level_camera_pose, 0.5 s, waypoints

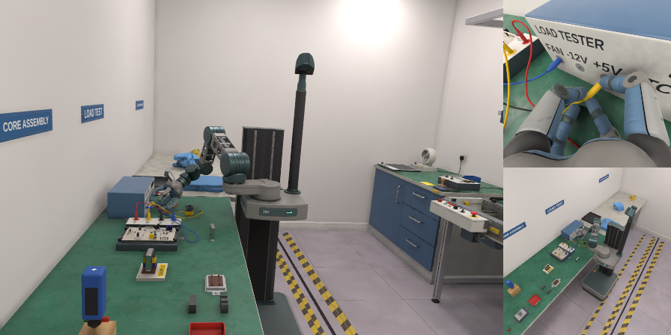R -447 572 1852, -57 56 -60, -9 68 72, 4, tips 0 -13 159, 43 0 157, 0 9 156, -33 0 158. Base. Camera 607, 1 18 98, 100 -6 0
R388643713443556440491568572004t500500500i500500500m500500500r500500500 B500500500

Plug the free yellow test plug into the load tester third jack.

R388643713443556440491568572000t500505498i500500501m500495497
